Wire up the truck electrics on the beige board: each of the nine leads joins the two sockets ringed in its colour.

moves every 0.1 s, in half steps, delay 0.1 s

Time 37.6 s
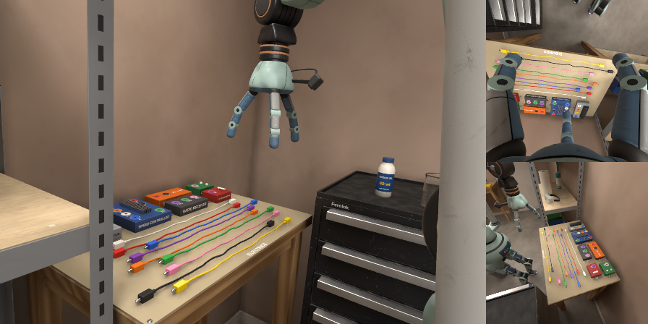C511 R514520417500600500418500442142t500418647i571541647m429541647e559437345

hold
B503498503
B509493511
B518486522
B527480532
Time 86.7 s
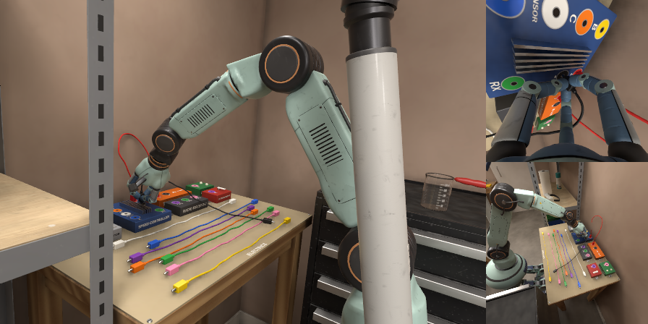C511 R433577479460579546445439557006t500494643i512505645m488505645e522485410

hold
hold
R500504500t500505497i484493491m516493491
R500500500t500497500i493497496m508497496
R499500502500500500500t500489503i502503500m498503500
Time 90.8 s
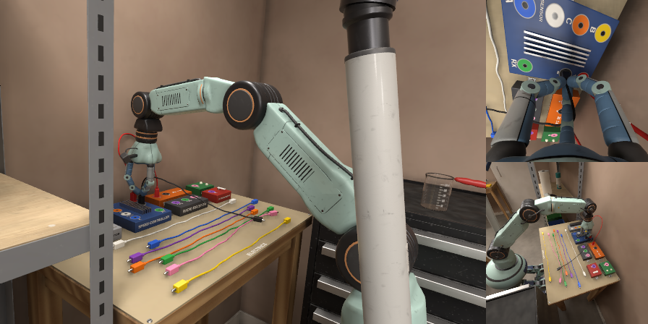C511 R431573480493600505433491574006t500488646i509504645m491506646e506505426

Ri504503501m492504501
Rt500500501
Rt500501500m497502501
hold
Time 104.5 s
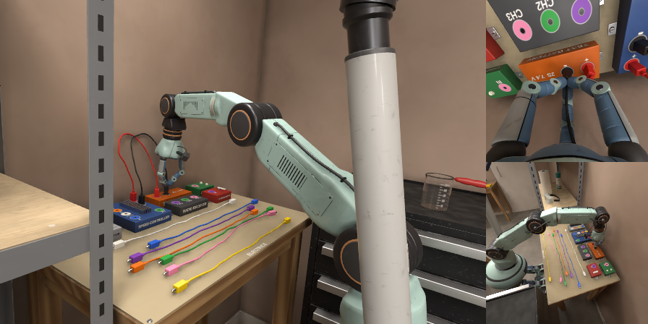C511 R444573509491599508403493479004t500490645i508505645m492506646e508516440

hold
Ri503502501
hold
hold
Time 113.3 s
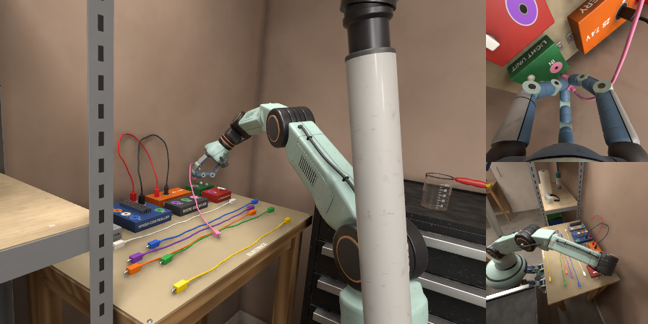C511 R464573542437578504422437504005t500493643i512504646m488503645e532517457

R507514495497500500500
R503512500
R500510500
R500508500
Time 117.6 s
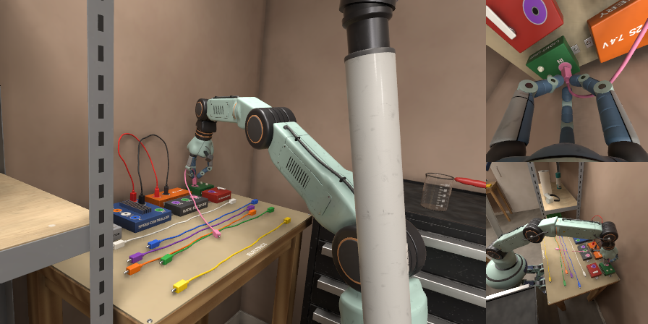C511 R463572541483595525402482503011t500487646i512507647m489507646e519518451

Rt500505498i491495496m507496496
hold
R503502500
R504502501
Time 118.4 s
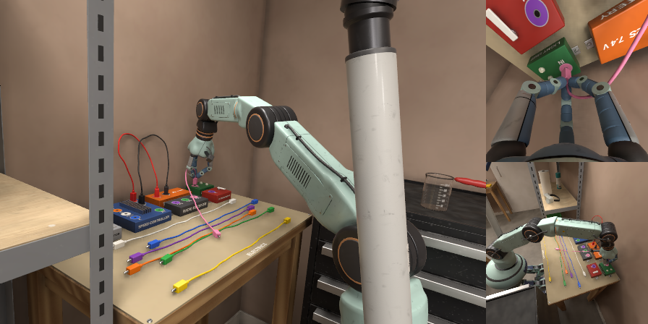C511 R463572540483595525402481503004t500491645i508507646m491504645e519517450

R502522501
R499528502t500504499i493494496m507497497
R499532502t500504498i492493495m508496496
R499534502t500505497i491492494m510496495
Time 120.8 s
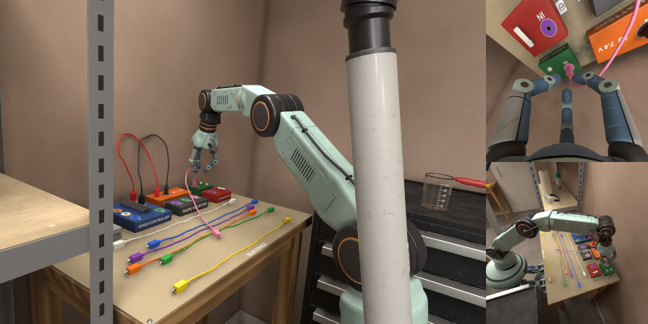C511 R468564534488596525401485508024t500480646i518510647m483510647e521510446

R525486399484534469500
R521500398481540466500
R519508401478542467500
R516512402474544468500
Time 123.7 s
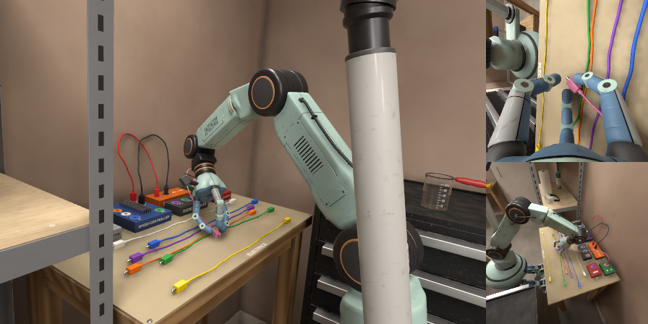C511 R490584448530570436471571564023t500480646i517509647m483509647e519497430

R501512498
R498506506
R495502512
R494502513
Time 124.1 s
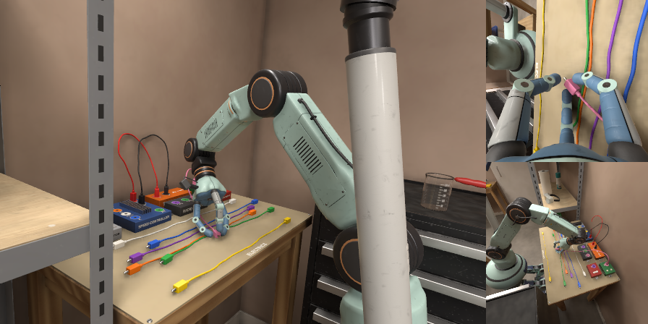C511 R490586448530570436471571564023t500480646i517509647m483509647e519498431

R494502511
R498500506
Ri499502500
R499500502
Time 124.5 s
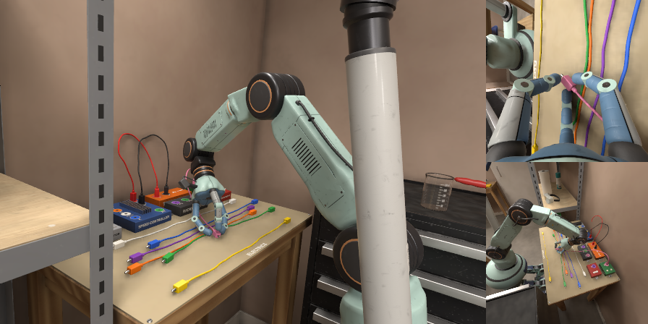C511 R489586450530570436471571564022t500480646i517508647m483509647e518499432

Rt500505500i495499500m505498500
R500502500
Rm504498500
Rt500502499i495498498m504498498
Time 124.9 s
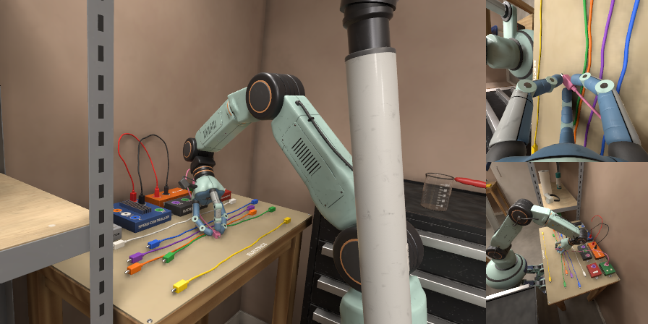C511 R489587450530570436471571564016t500485646i514507647m486508647e518499432

Rt500506497i490495495m510495495
Rt500511495i484492491m515492491
Rt500513493i480490488m519490488
Rm519491488
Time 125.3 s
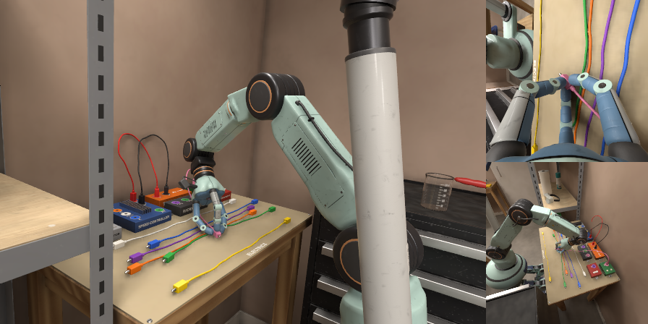C511 R489587450530570436471571564007t500491643i512504646m487504646e518499432

Rt500507496m519492489
hold
hold
R500496500
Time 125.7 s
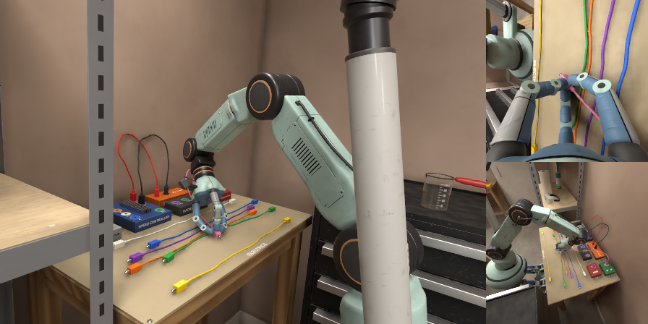C511 R489587450530570436471571564006t500493643i512503646m487504645e518499432

R500490500
R499472504502500501500
R498456512505500504500
R498448524516494508500
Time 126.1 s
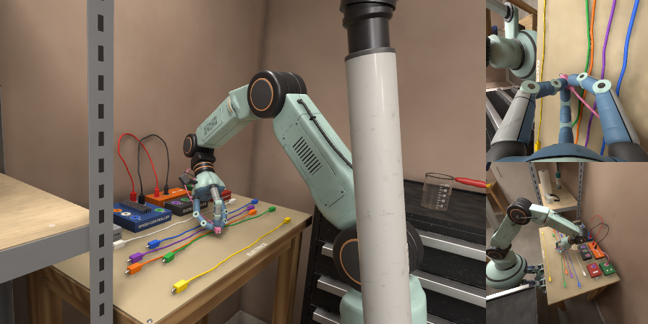C511 R489582451529571436470570565006t500493643i512503646m488504645e519498431

R495448537529488516500
R494456549538482520500
R494464557544480525500
R495476560545480527500
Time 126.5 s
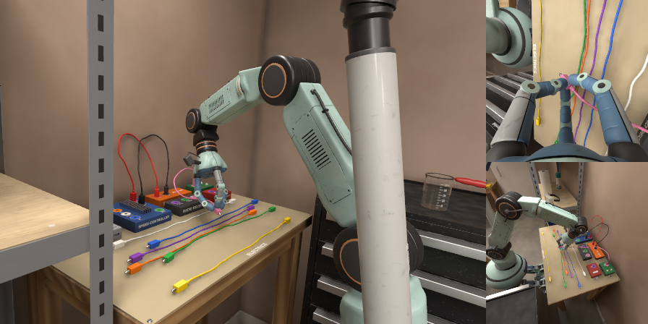C511 R488573461525587457455549575006t500493643i512503646m488504645e524491425

R493482562546480530500
R495488560545478534500
R496490559545478537500
R496492559542480537500
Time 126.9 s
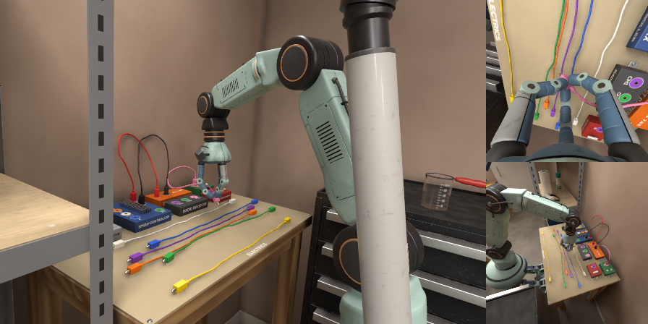C511 R486569477503600495434505575006t500493643i512503646m488504645e535481413

R493494559541480539500
R490498559540480540500
R486500561537478540500
R479504563534480541500
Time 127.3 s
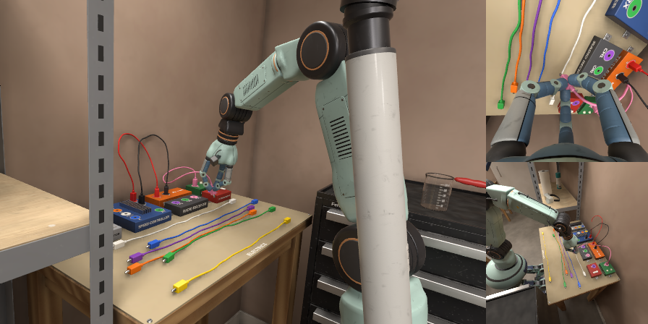C511 R483568491472594522428465560006t500493643i512503646m488504645e541477408

R472510565531482541500
R463518555523486532500
R455522543516492521500
R456518531508496512500
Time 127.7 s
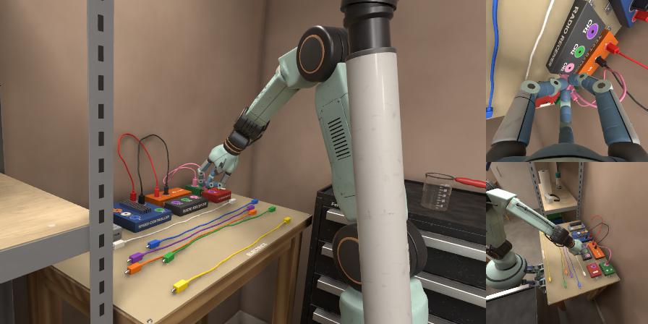C511 R475570502450581532433441545006t500493643i512503646m488504645e540478411

R465514521503498505500
R477508512
R488504505
hold
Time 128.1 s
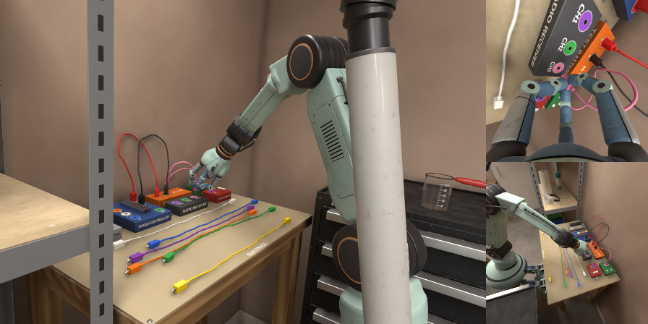C511 R469572506447578534434437542006t500493643i512503646m488504645e537481417

hold
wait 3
R500506497
R499512494499500502500
R498514496
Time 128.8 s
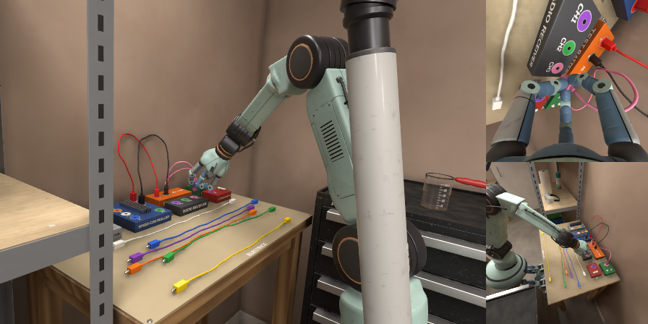C511 R469573506447578534435437542006t500493643i512503646m488504645e537481417

R500512500
R500510500
R500510500
R500510500
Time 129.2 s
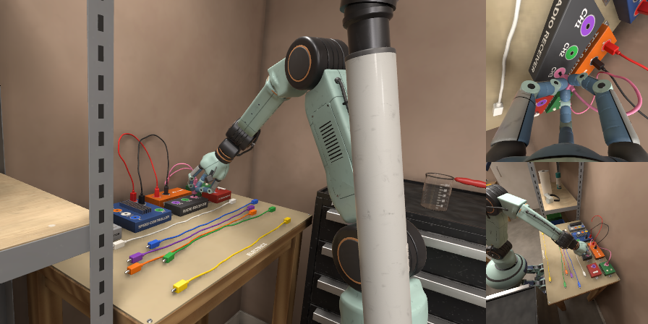C511 R468575505446578533435437542006t500493643i512503646m488504645e536482418

R500510500
R499512502i481493489
R497512500498500499500
hold
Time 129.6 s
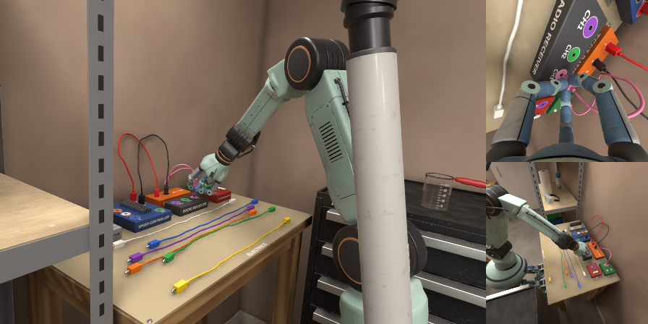C511 R469576505446577534435437542005t500493642i512504646m488504645e536482419

hold
R500504500t500504498i485494492m514494492
R500502500500500500500t500501499i495498498m505498498
R500500500t500499500i501501500m499501500
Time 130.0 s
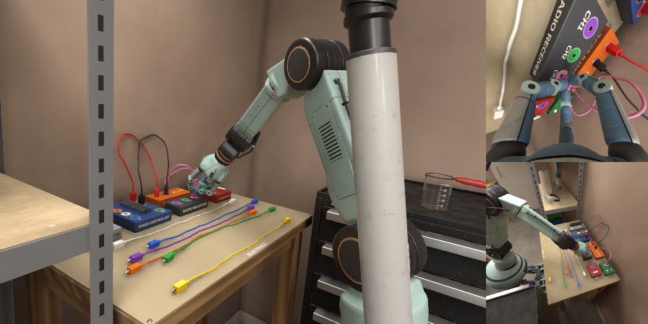C511 R468577505446578533435437542006t500493642i512504646m488504645e536482419

Rt500497500i503502500m498502500
Rt500495500i504502500m496502500
hold
hold
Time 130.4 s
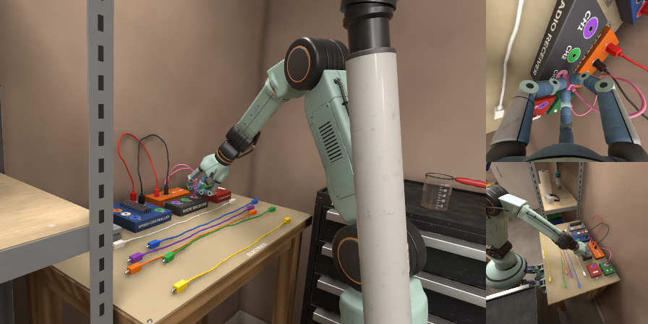C511 R468577505446577533435437542012t500490642i515505646m485506646e536482418

Rt500495502i502503500m499502500
Rt500494503i501503500m499503500
R499500502498500499500t500494503i501503500
R494492501490500487500t500495502
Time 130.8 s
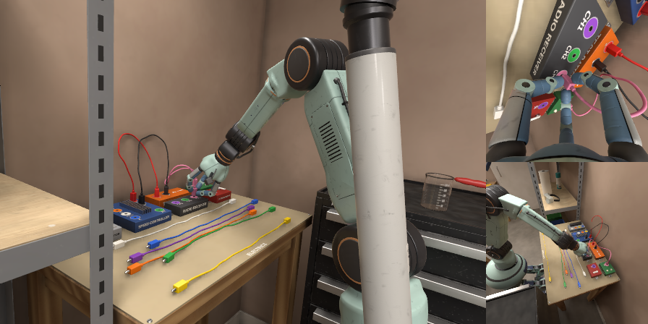C511 R468577505446577533435437542020t500485644i517508646m483508646e536482418

R492486501483500473500i501502501m500501501
R491482505477500458500t500498501
R488482508472500446500t500502501i497499501m502499501
R490486512472502446500t500504501i495498500m504498500
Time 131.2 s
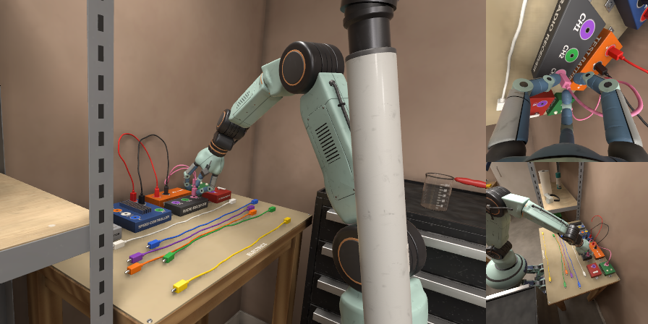C511 R467574505462589524425455548025t500480646i518510647m482510647e533485422

R491492511474502453500t500505500i495497500m505497500
R493498505483500470500t500506500i494497500m505497500
Rt500506500i495497500m505497500
R498500499500500497500t500502500i497498499m503499499
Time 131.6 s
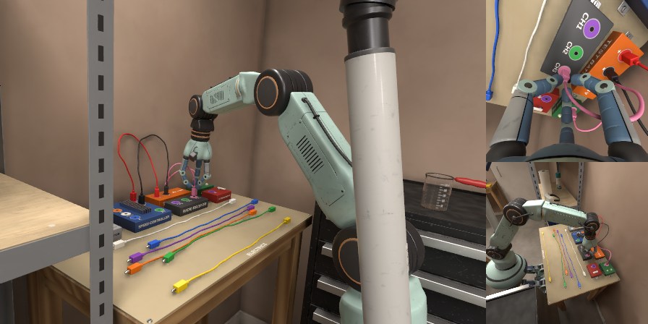C511 R466573507494600507416491554015t500485647i513508647m487507647e522497433

R500500500t500510495i487492492m513493493
Rt500515492i481489488m519489488
Rt500513493i484491490m515491491
R501500498t500509495i488493493m510494494
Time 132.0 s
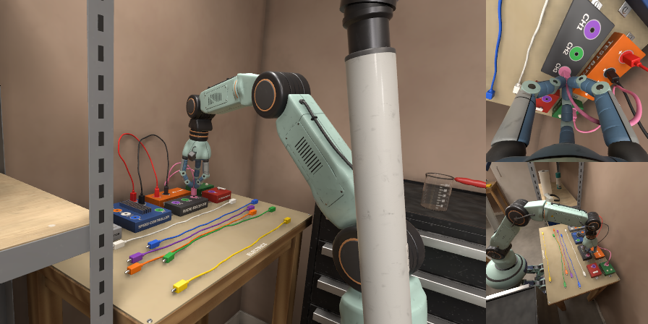C511 R466572507495600507416492554002t500490646i508504645m493504644e521498433

R504502498t500505498i493496497m505497498
R504504498t500504498i495497497m503498498
R504506498
R501512498
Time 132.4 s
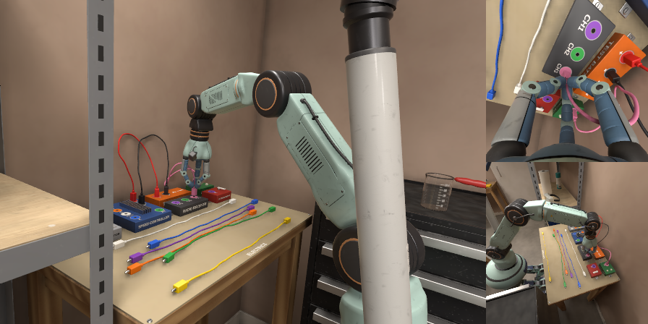C511 R467572506495600507416492554002t500490646i508505646m493504645e522497433

R500516500t500504498
R500522503t500505498i493496497m505497498
R500528503t500506497m506497497
R500532503t500507497i491495496m507496497
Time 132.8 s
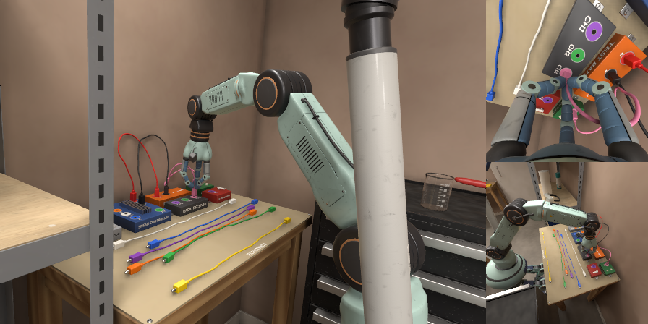C511 R467573506494600507416491554002t500490646i508505645m493504644e522497433

R499532504t500508496i490494495m508495496
R502524501498500499500t500508496i490494495m509495495
R503514500t500509495i489493494
R503506500t500510495i488492493m511494494
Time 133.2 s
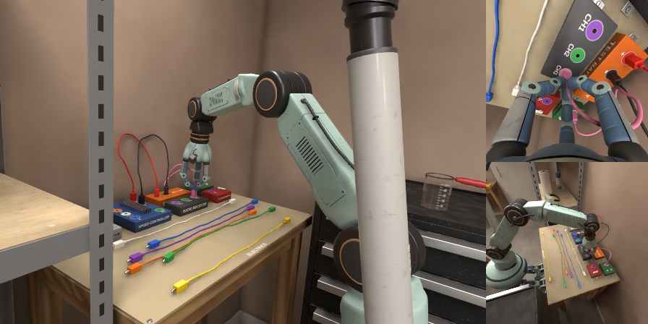C511 R467574507494600507416491554002t500490646i507505644m493504644e521498433

R501498498t500510495i487492493
R501496498t500507496i491494494m508495495
R501494498t500498499i500499498m499500499
R500494500t500492501i508504501m492504502
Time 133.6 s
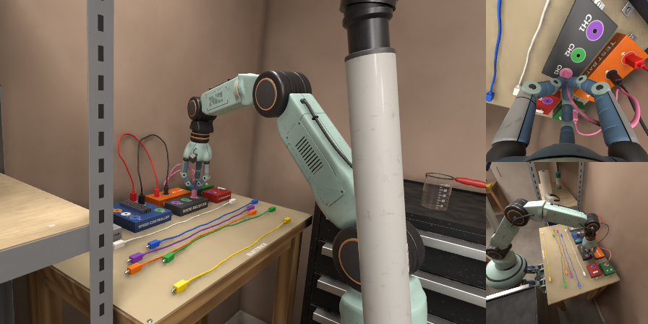C511 R467574506494600507416492554002t500491645i507505645m493504645e522497433

Rt500490502i509505502m490505502
Ri509505502m491505502
Rt500496501i505502501m495503501
Rt500499500i502501500
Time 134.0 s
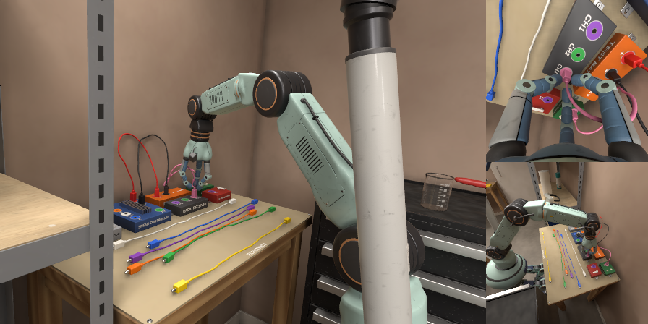C511 R467573506494600507416492554019t500482647i515509646m485508646e522497433

hold
hold
R500494500
R503488497
R507474488
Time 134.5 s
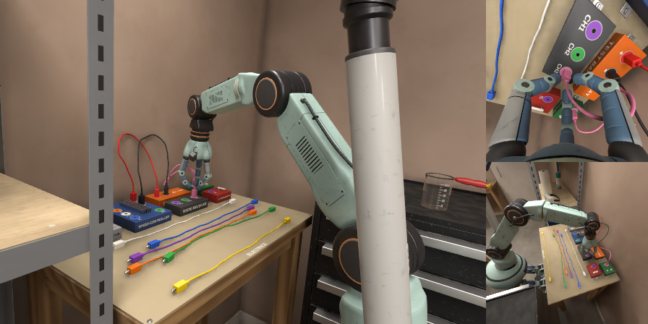C511 R467572506494600507416492554023t500481647i517510646m483510647e522497433

R515462476500502500500
R519460451497510495500
R524462427492520491500
R522472407489530488500
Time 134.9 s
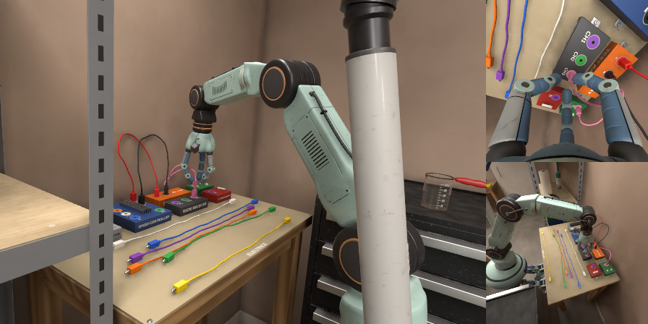C511 R471565498497600505419494558023t500481647i517510646m483510647e525492428

R520482397484538485500
R518494396480542484500
R516500395477546484500
R514504398476546485500
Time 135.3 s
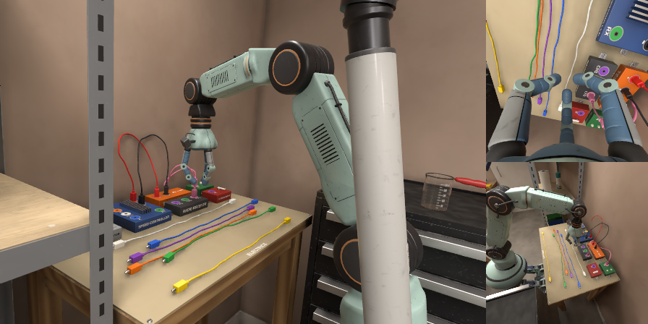C511 R475561476507600493439510579023t500481647i517510646m483510647e528485418

R513506399475548487500
R513510402473550488500
R513512402472550490500
R513514402471550494500
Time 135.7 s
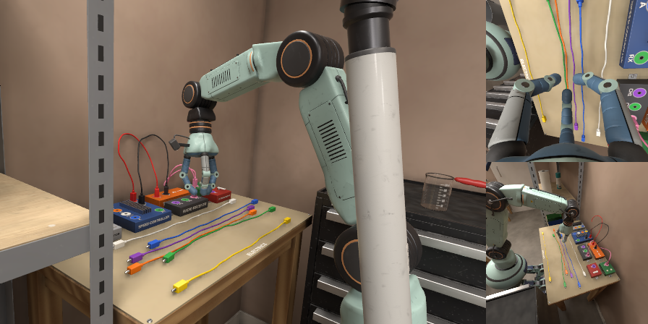C511 R478563454510596472472529591023t500481647i517510646m483510647e531481412

R512514404471550497500
R513516402470550499500
R513518402472548503500
R514520401472548506500
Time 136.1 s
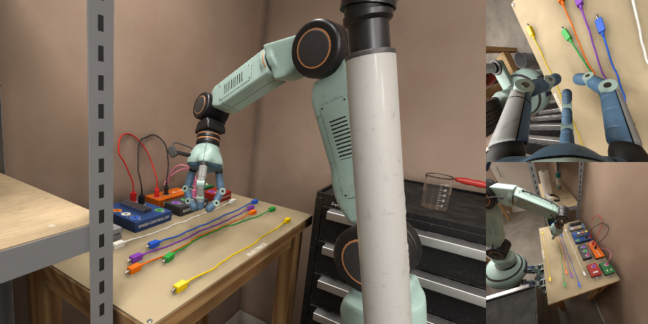C511 R481566432497587452506549587023t500481647i517510646m483510647e537477406

R513522399474548507500
R511526401475544508500
R511530401478540508500
R507534415484532507500
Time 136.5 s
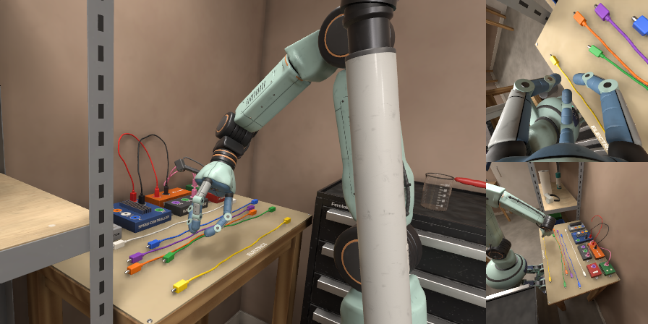C511 R483571409475577441530564570023t500481647i517510646m483510647e547473396

R504536431489526507500
R501534454493516505500
R499528473496506502500
R497516487497502500500
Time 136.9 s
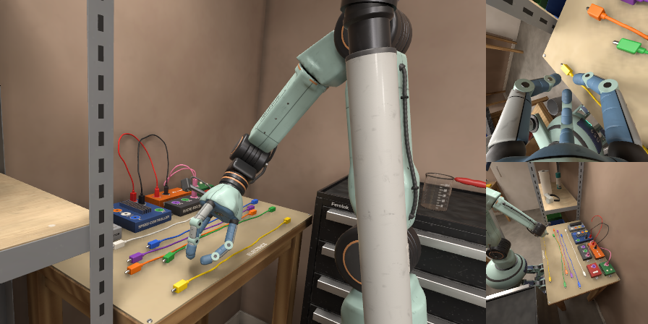C511 R483578396462571441538570560023t500481647i517510646m483510647e552471392

hold
hold
hold
hold
R493504489
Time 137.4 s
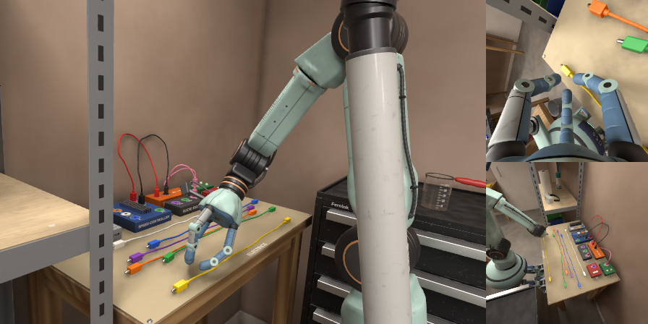C511 R483579395462571440538571559023t500481647i517510646m483510647e551472392

R486510479
R485514475
R485518475502500501500
R487520481
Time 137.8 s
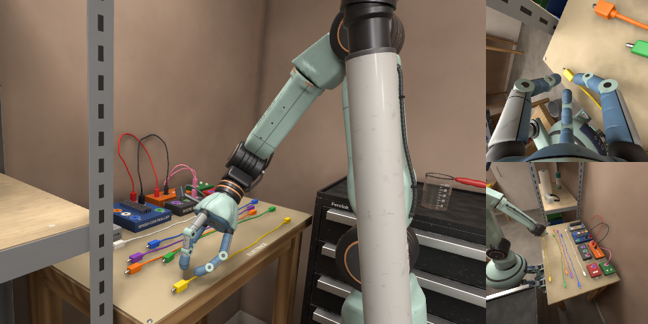C511 R480581391462571440539571559023t500481647i517510646m483510647e550472393

R492522488
R495518493
R498512496t500505500i496498500m504498500
R500508497
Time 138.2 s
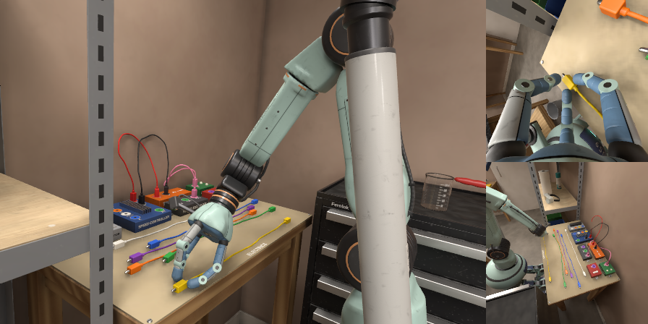C511 R478585388462571441538571560023t500481647i517510646m483510647e547473395

R500506500i496498500m504498500
Rt500503499i497498499m503498499
Rt500506497i492496496m508496496
Rt500508495i489494493m512494493
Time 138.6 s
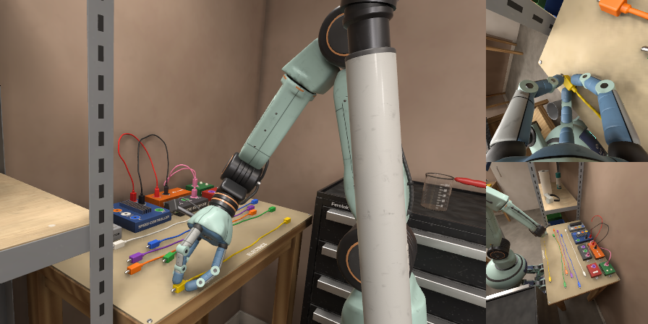C511 R478587388461571441538571560014t500486646i514507646m486507647e546473396

Rt500511494i484492491m516492490
Rt500509495i483492490m518492489
hold
Rt500506497
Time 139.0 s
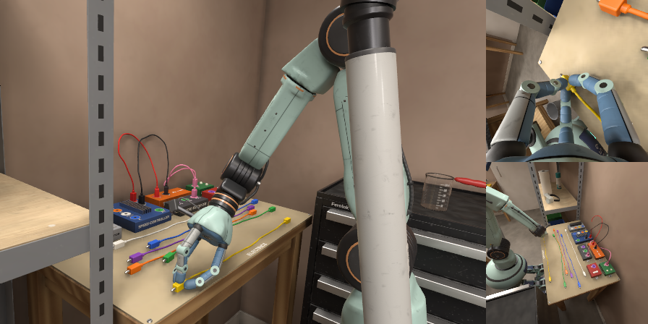C511 R478587388461571441538571560007t500493643i512505645m488504645e546473396

Ri483494490
hold
Rm518494490
hold
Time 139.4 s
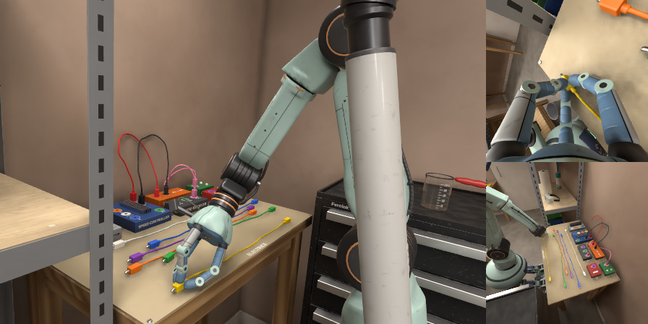C511 R478587388461571441538571560006t500493643i512504645m488504645e546473396

hold
R500496500i482495490
R500490500
R496474505
R490458510503496497500t500505497m518495490
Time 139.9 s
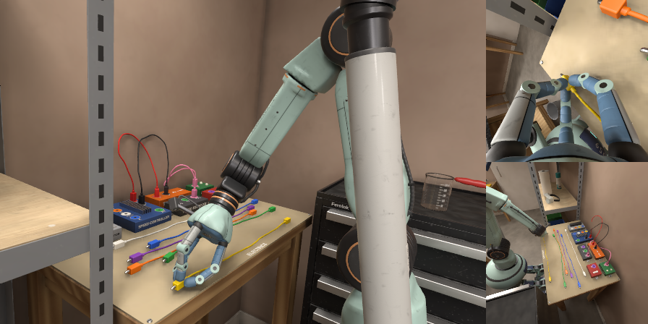C511 R478585388461571441538571560006t500493643i512505645m488504645e547473395

R474452520511486493500
R459454531519476490500
R450460539526468487500
R445468545531464487500m519495490
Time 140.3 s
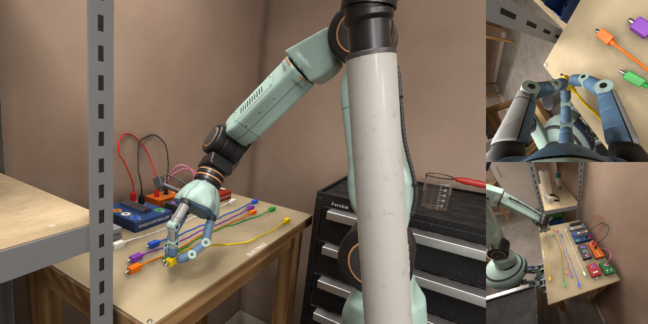C511 R472575394474579444533562571006t500493643i512505645m488504645e549472394

R443476544536462488500i482495490
R443482544538460492500
R447488542538458495500
R449490541539458496500m519495489
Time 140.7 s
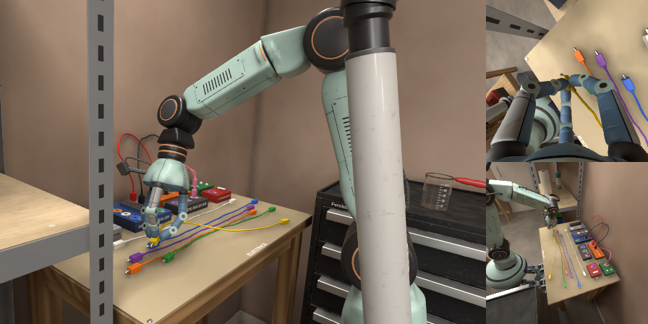C511 R460571404494593463513537592006t500493643i512505645m488505645e539475398

R450492539538460500500
R451494538540458504500t500504498i481495490
R454496537541458507500
R454496537539458509500
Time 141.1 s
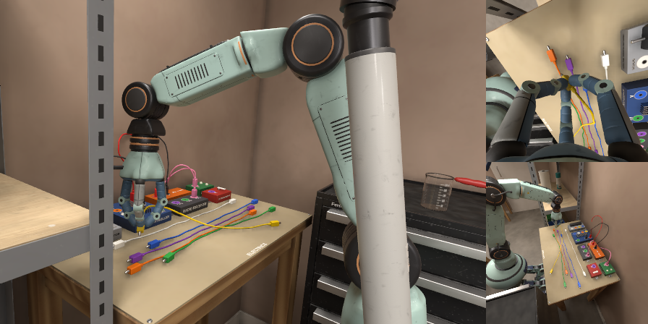C511 R450569413501600491482509598006t500493643i512505645m488505645e530479399

R453496539538458513500
R454498540536460516500i481496489
R454498540536458519500m520496489
R453500542535458521500
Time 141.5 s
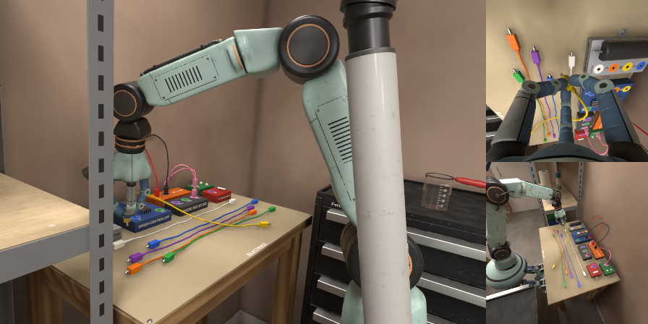C511 R439569423490598518454479586006t500493643i512505645m488505645e527480398

R452500543531460523500
R448502545528460526500
R446506547527460527500
R445510548524464527500
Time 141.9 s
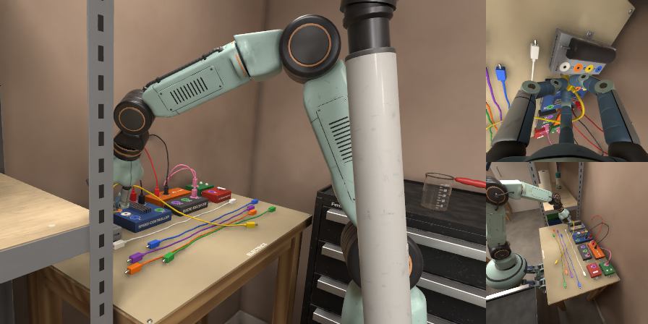C511 R427568433465588533437452561006t500493643i512505645m488505645e528479398

R446516544516472521500
R448520538510482516500i480495489
R456518531505490509500t500503499
R468512523
